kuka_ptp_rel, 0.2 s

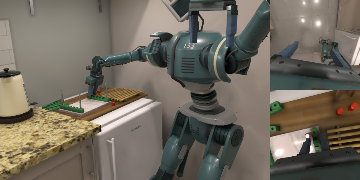R joints 117 117 -121 110 -121 80 66, 266 -618 59, 12 -31 -94, -93 -38 0, 31. L joints -8 139 20 77 137 -105 6, 389 412 454, 0 0 -100, 0 -100 0, 110. Torso joints 412. Base. Camera 960 920 535, -53 -81 -27, -83 56 -4

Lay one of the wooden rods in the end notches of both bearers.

R: PTP_REL {A1 -0.18, A2 0.18, A3 6.81, A4 1.93, A5 1.98, A6 5.70, A7 -1.48}
L: PTP_REL {A1 -0.05, A2 0.07, A3 0.03, A4 -0.11, A5 0.03, A6 -0.05, A7 -0.03}
